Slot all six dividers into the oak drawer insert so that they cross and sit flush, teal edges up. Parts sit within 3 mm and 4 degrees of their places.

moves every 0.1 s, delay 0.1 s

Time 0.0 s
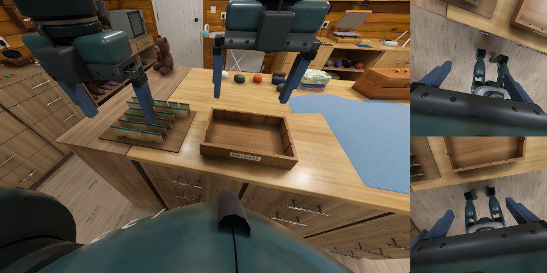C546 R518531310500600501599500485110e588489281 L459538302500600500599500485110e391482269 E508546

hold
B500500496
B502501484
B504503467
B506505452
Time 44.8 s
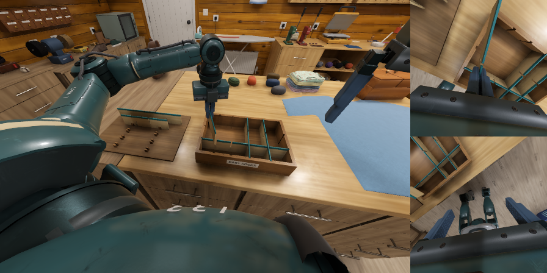C545 R561532287500600501585500447110e609493231 L503576354501600499599499512003e431534340 E532546

L541506494500517499500
L540510495500515499500
L530514496500509500500
L517516498500504500500
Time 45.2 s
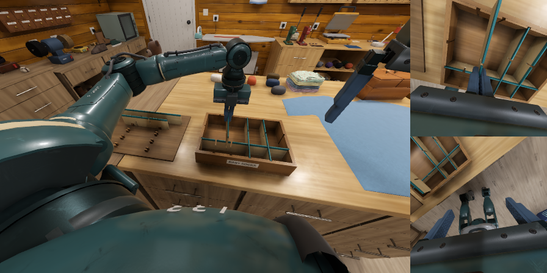C545 R561532287500600501585500447110e609493231 L518578352501600499600499490003e447535342 E532546

L506511499
hold
hold
hold
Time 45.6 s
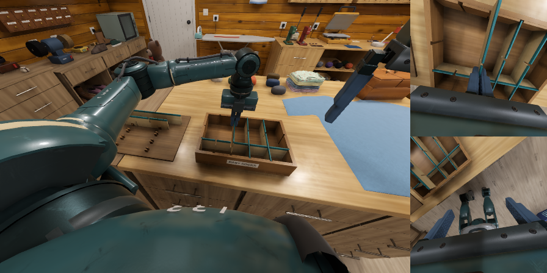C546 R561532287500600501585500447110e609493231 L524583351501600499599499485003e451537342 E532546

L500501500502500499500
L500503500504500499500e496497500
L499505499504500500500
L500506499
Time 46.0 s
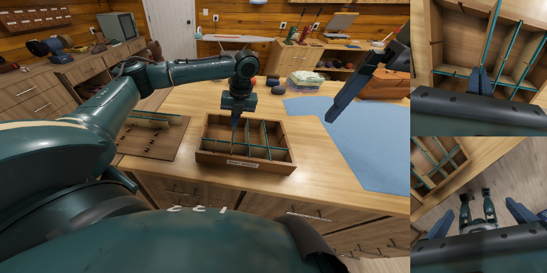C545 R561532287500600501585500447110e609493231 L524584351502600502599499485003e450537342 E532546

L500507498
L500507498
L499506498
L499507499
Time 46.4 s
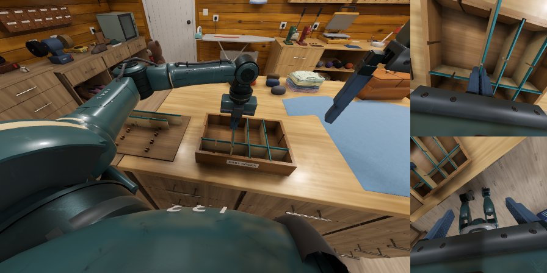C545 R561532287500600501585500447110e609493231 L524587351501600503599499485003e450538342 E532546

L500510500498500500500
L501512500496500500500
L501514500
L500515500498500500500
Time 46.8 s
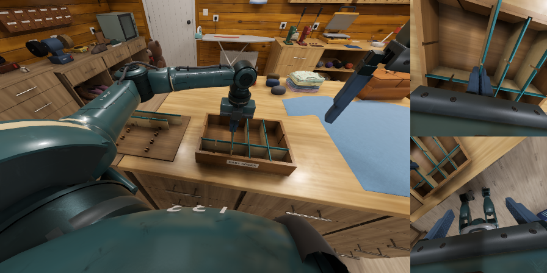C546 R561532287500600501585500447110e609493231 L524591351501600500599499485003e450540342 E532546

L500516500
L501516500
L501515500
L501514500
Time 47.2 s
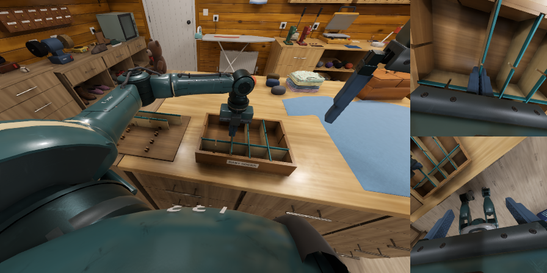C545 R561532287500600501585500447110e609493231 L524597351501600499599499485003e450543342 E532546

L501510500
L501506499
hold
hold
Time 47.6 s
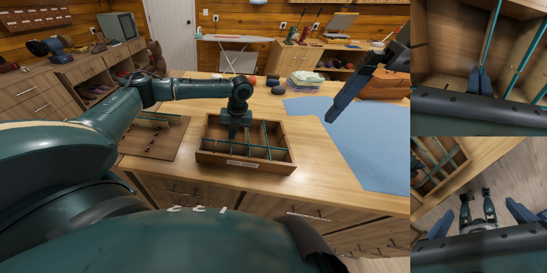C545 R561532287500600501585500447110e609493231 L524601351501600499599499485003e451545342 E532546

L500501499499500500513
hold
hold
hold
L500498501500500500508
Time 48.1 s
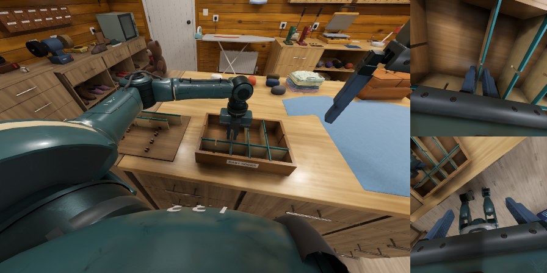C545 R561532287500600501585500447110e609493231 L524601351501600499599499485016e451545342 E532546

L500490501
L499479501
L492467502500502500500e491484501
L483462504501505500500e485479501
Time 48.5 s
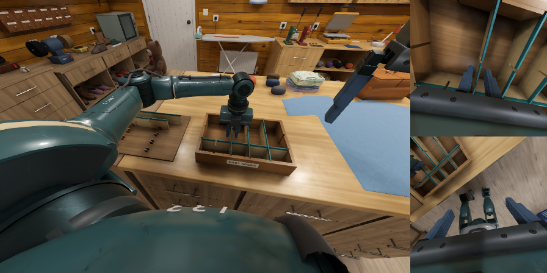C546 R561532287500600501585500447110e609493231 L524597351501600499599499485024e450543342 E532546

L471470508500510500500
L462484510500515501500
L458493511500519501500
L459497511500520500500
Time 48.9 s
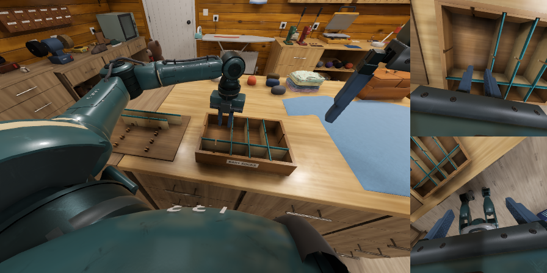C545 R561532287500600501585500447110e609493231 L514585354501600499596499472024e440537342 E532546

L460499511499520500500
L460500511499519501500
L460500510500520501500
L459500510500520501500
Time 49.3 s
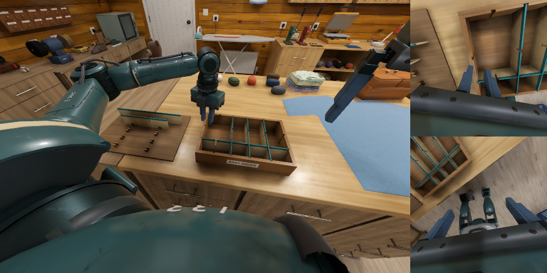C545 R561531287500600501585500447110e609493231 L499584358501600499586498449024e426537338 E532546

L459500510500520500500
L460500511500519500500
L461500511500520500500
L460500511500520501500
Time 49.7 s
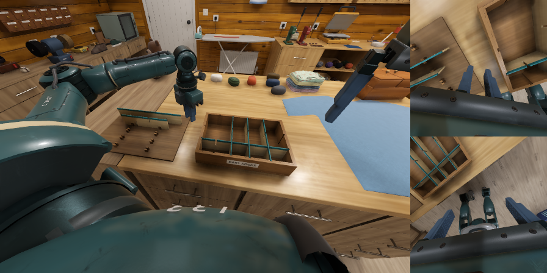C545 R561532287500600501585500447110e609493231 L480584362501600499566499425024e412537332 E532546

L460500511500520501500
L460500511500520500500
L460499511500520500500
L460499510500520500500
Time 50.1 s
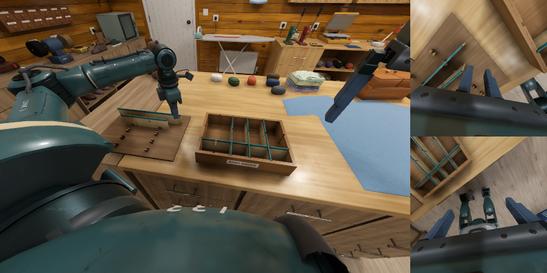C545 R561532287500600501585500447110e609493231 L463584366501600500541499409024e402537324 E532546

L460499510500520500500
L460500511500520500500
L460501511500520500500
L460502511500519500500
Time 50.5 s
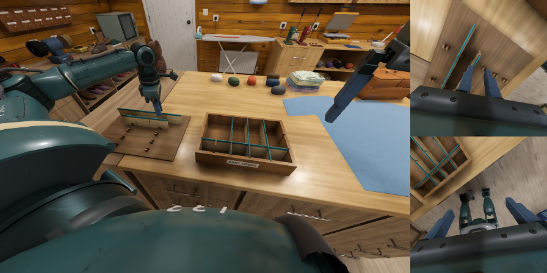C545 R561532287500600501585500447110e609493231 L448583370501600500518500402024e395536317 E532546

L459504511500518500500
L460508511500515500500
L470513508500510501500
L482515504500505501500
